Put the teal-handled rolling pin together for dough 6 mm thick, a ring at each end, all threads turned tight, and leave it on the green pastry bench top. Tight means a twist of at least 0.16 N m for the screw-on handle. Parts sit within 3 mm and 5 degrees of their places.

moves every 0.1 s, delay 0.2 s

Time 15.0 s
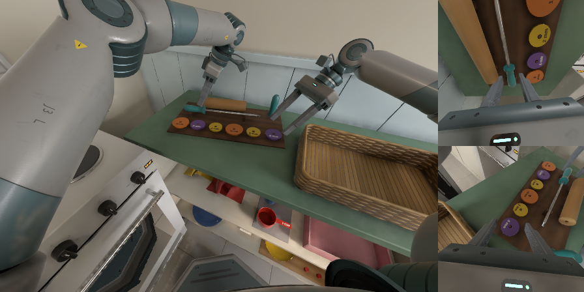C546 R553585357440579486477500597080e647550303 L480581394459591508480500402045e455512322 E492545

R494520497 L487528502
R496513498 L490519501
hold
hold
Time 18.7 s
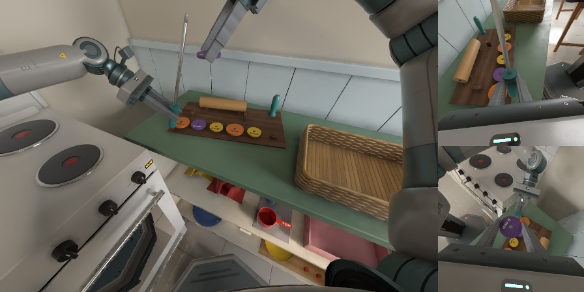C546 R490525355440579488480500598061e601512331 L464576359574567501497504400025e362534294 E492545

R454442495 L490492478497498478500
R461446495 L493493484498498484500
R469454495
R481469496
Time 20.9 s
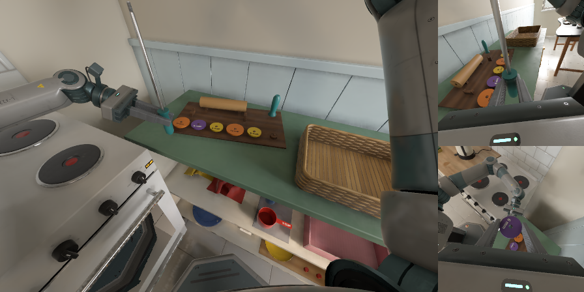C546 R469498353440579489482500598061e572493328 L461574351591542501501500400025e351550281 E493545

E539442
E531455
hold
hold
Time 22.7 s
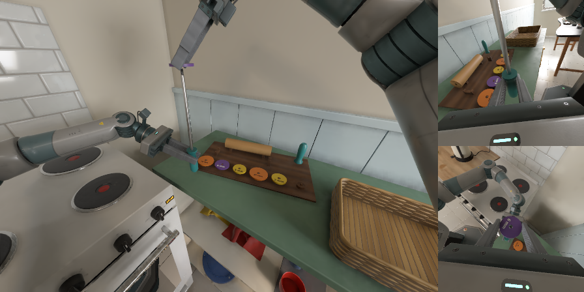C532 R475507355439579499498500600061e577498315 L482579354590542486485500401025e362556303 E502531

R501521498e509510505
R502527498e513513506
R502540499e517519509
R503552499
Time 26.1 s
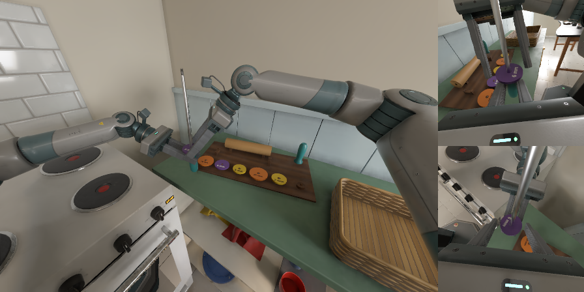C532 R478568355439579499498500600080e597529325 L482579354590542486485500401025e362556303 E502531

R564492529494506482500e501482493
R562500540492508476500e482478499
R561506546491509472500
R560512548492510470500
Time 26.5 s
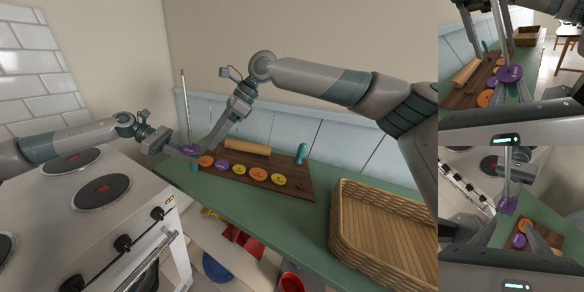C532 R495564361448586499503503600080e603525321 L481579354590542486485500401025e361556303 E502531

R560516549493511469500
R560520548495511468500
R559524548496512469500
R558528546497511469494
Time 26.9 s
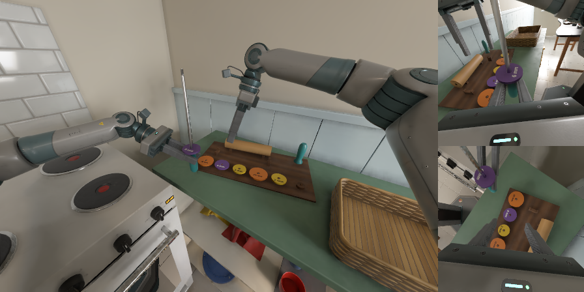C532 R514568376476597494515510598080e594520323 L482579354590542486485500401025e361556303 E502531

R556531546498511470500
R551530541499510472500
R544526535500508476500
R532519524501506482500
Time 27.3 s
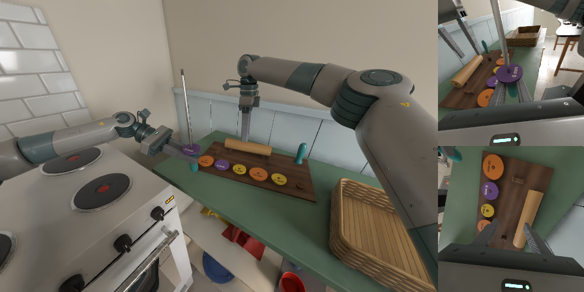C532 R531577391506599491529507595074e578520327 L482579354590542486485500401025e361556303 E502531

R520511514
hold
hold
hold
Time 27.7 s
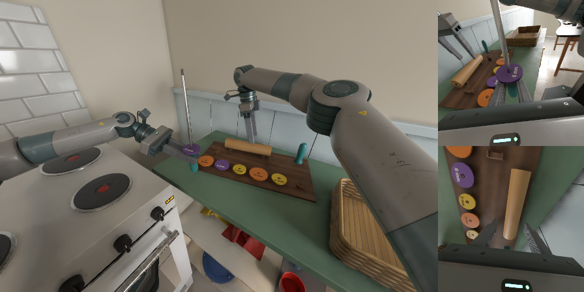C532 R540583399523597490536501593074e566526330 L482579354590542486485500401025e362556303 E502531

hold
hold
hold
R504512497e502505502
R507525495e511509503
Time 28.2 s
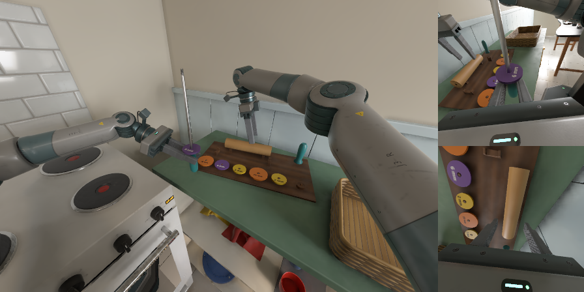C532 R541583399524597491536500593074e565526330 L482579354590542486485500401025e361556303 E502531

R510536494e517514504
R511539495e517517505
R510535495e515516504
R508530495
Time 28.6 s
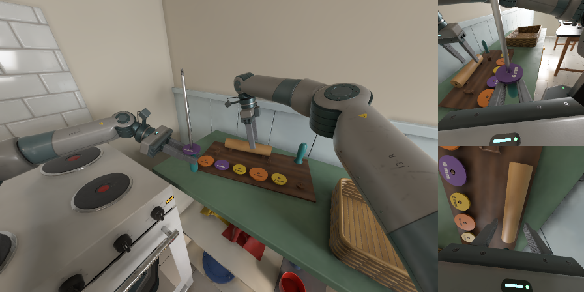C532 R542591399525597491536500593074e568527331 L482579354590542486485500401025e361556303 E502531

R505520496
hold
hold
R501500498500500500462
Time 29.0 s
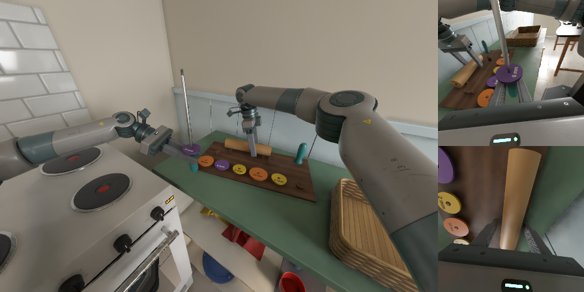C532 R544600398524597491536500593074e574531331 L482579354590542486485500401025e361556303 E502531

hold
hold
hold
hold
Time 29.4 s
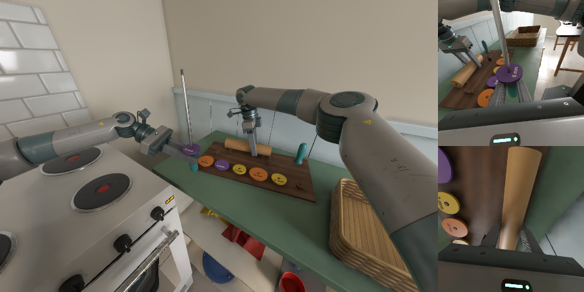C532 R545600398524597491536500593049e574532331 L482579354590542486485500401025e361556303 E502531

hold
R501485498
R501470498
R498453498500500502500
R494442495501499505500
R486438491502498511500e502472490
R479437488503497516500e512470486
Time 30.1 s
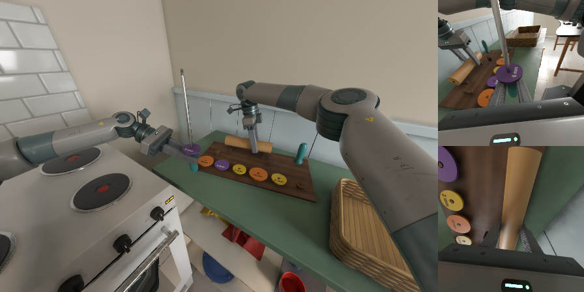C532 R544594397524597491536500593049e573529330 L482579354590542486485500401025e361556303 E502531

R473440485504496521500
R469442483505496524500
R468445481505496525500
R467446481505495526500
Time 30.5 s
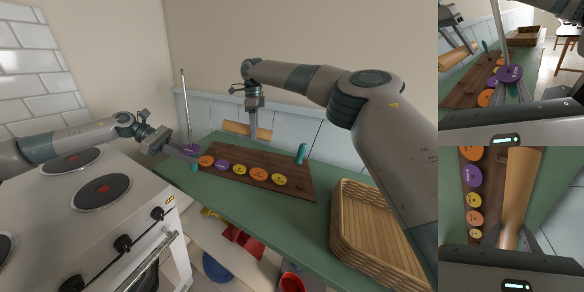C532 R539576395511599494533502594049e576520327 L482579354590542486485500401025e361556303 E502531

R466445480504495526500
R466445480504495526500e524492489
R467444480504495526500e522493490
R467444480505495526500e522495490
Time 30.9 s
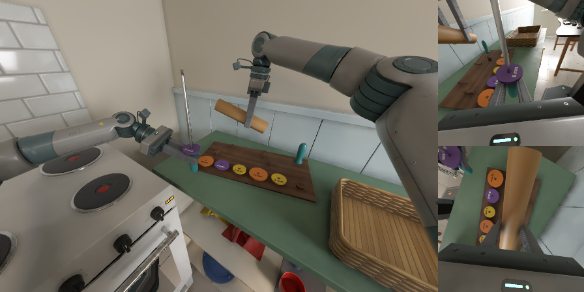C532 R528560390485599499527505596049e586515323 L482579354590542486485500401025e361556303 E502531

R467443480505495526500e520499492
R467443481505495526500e519503493
R467443480504495526500e516503495
R468443480504495526500
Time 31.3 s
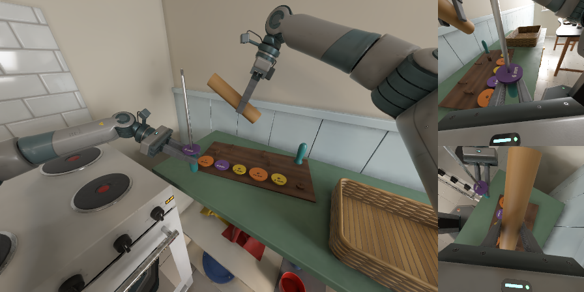C532 R518543384459591502520507598049e593512319 L482579354590542486485500401025e361556303 E502531

R468442479504495526500
R469442480505495526500
R469441480505495527500
R469441479505495527500
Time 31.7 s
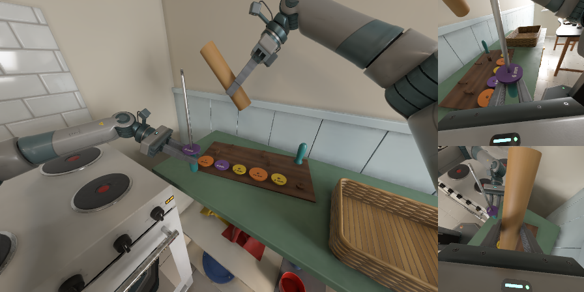C532 R507526378436577503513507599049e599513318 L482579354590542486485500401025e361556303 E502531

R469440479505495526500e506510502
R469440478505495526500e503510503
R466441476505495525500e499508504
R462444472504495524500
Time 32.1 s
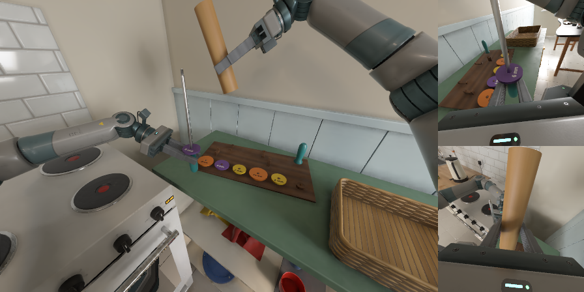C532 R497508373417556502506505600049e602515318 L482579354590542486485500401025e361556303 E502531

R455453467503496520500
R450465463502497515500
R452479464502498510500
R459488469
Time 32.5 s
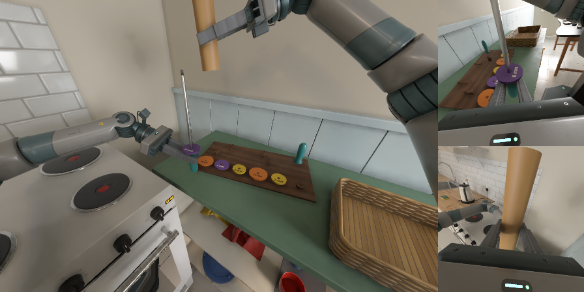C532 R486491365406534500500501600049e601517319 L482579354590542486485500401025e361556303 E502531

R473495478
hold
hold
hold
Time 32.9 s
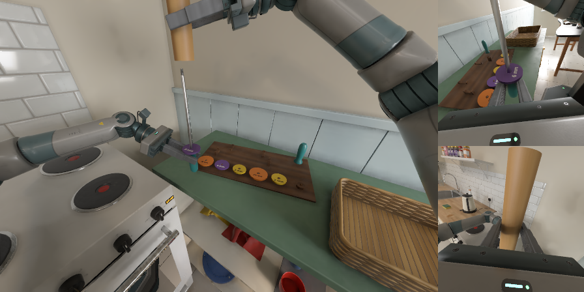C532 R472486356404526499499500600049e598516320 L482579354590542486485500401025e361556303 E502531

R501498498
hold
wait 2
R502505499500500500500
R502512500500500499500
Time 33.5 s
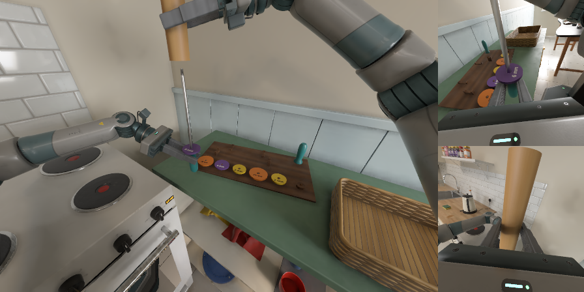C532 R471486354403526499499500600049e597516320 L482579354590542486485500401025e361556303 E502531

R502516500
R502517499
R502516498e507509501
R502516498
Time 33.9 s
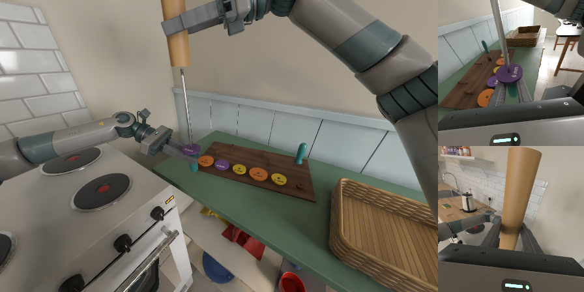C532 R471490355404527499499500600049e598517320 L482579354590542486485500401025e361556303 E502531

R502520498
R502527498
R502539499
R502550499
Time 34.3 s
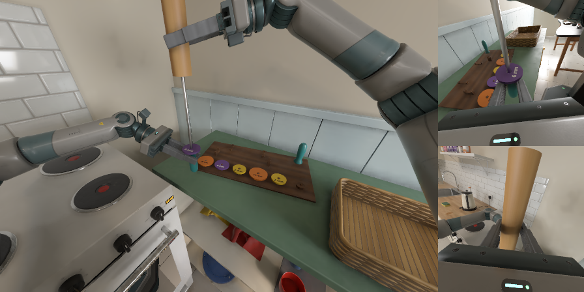C532 R471496355404527499499500600049e600520320 L482579354590542486485500401025e361556303 E502531

R503559498
R502563498e517538504
R503565498
R502565498
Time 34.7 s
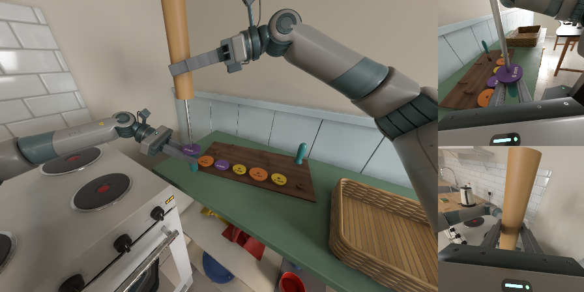C532 R471511355404527499499500600049e605528322 L482579354590542486485500401025e361556303 E502531

R502566498
R502565498
R502558498
R502549498
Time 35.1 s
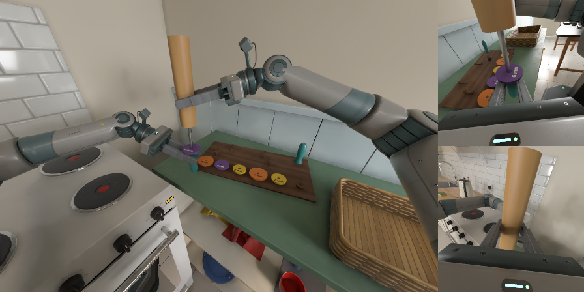C532 R472532355404527499499500600049e610540323 L482579354590542486485500401025e361556303 E502531

R502537498
R501528497
R501517498
hold
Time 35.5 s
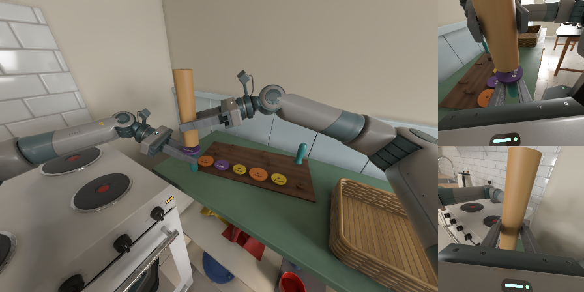C532 R472547355404527499499500600049e612550323 L482579354590542486485500401025e361556303 E502531

hold
hold
hold
R501499499500500500530
hold
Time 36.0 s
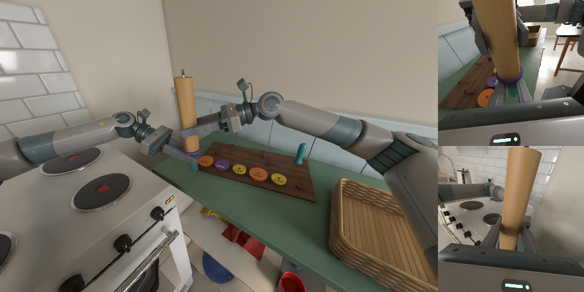C532 R472551355404527499499500600049e613553323 L482579354590542486485500401025e361556303 E502531

hold
hold
R507497498
R518494498e512499493
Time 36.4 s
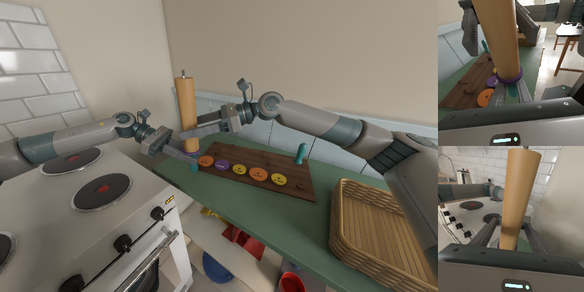C532 R472551355404527499499500600079e613553323 L482579354590542486485500401025e361556303 E502531

R534490499e522501487
R548488500500500499500
R553496504500500493500
R549511512500499485500
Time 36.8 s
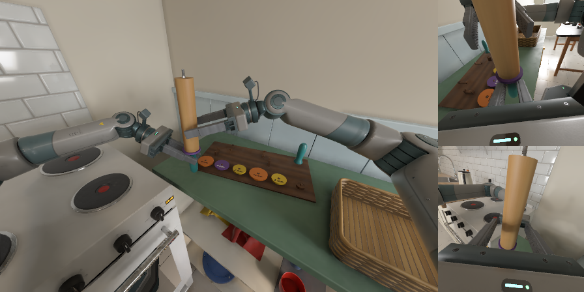C532 R478549355404527499499500600079e616553321 L482579354590542486485500401025e361556303 E502531

R541529518500499477500
R533545523500499473500
R529555524501499471500
R527561523501499472500
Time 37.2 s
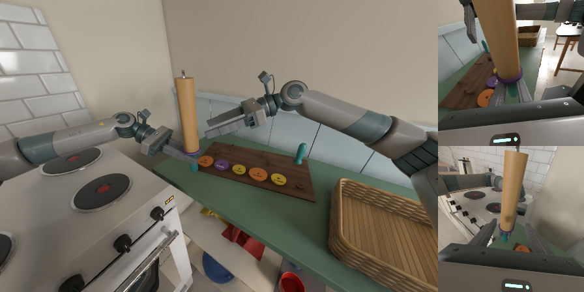C532 R492553359409541498498500600079e622550316 L482579354590542486485500401025e361556303 E502531

R526563521501499474500e483487509
R524564519500500476500
R521559517500500479500
R517550513501500483500
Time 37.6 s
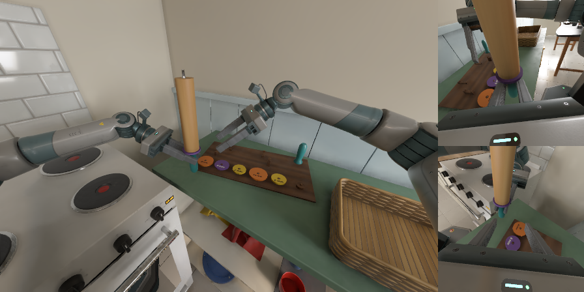C532 R500572366424565497497500600079e619545318 L482579354590542486485500401025e361556303 E502531

R512536509501500488500
R508521505501500492500
hold
hold
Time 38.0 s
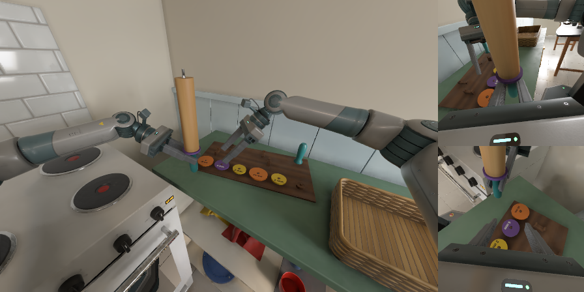C532 R505587371437577498496500600079e615544320 L482579354590542486485500401025e361556303 E502531

hold
R501499498500500500500
hold
R499503498
R496511499
R492519499
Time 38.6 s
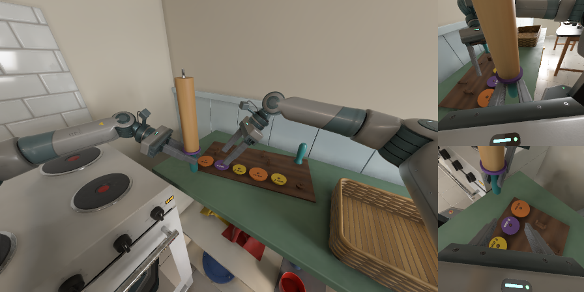C532 R505589371439579498496500600079e614544321 L482579354590542486485500401025e361556303 E502531

R491524499
R491524499
R492522499
R494517499
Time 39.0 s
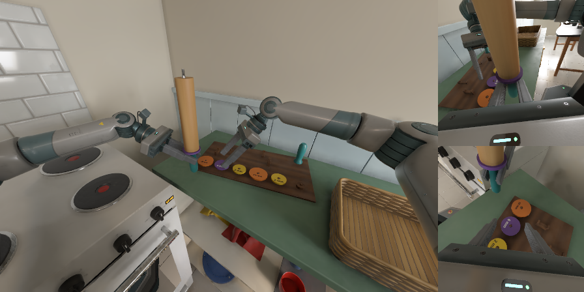C532 R504594371439579497496500600079e613546322 L482579354590542486485500401025e361556303 E502531

hold
hold
hold
R501500498500500501467
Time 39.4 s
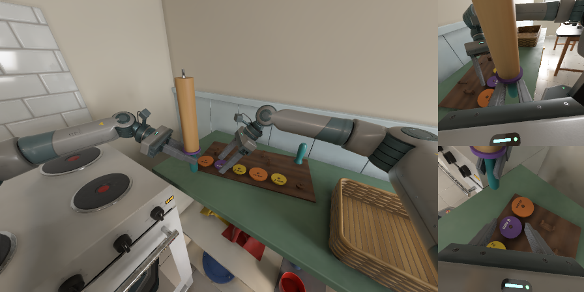C532 R501600371439579498496500600079e612550323 L482579354590542486485500401025e361556303 E502531

hold
R501499499
hold
hold
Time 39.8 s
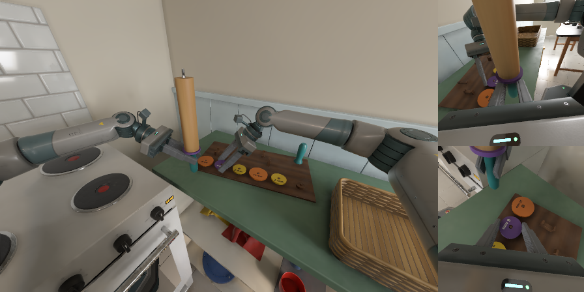C532 R501600371438579498496500600061e612550323 L482579354590542486485500401025e361556303 E502531

hold
R500488498e498491500
R500475497e497486500
R500458494e498477498
R499446491e497471497
